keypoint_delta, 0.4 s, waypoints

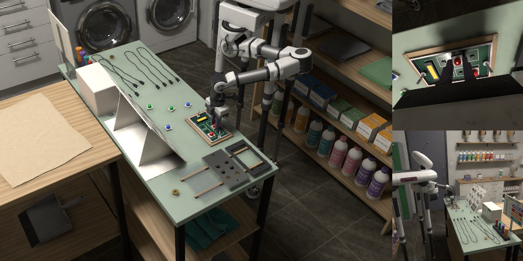R 105 1257 1419, -4 100 -1, 57 1 -82, 23. Base. Camera 1287, 1 68 74, 100 -2 0

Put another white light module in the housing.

R474461500500500499500499499 B500500500
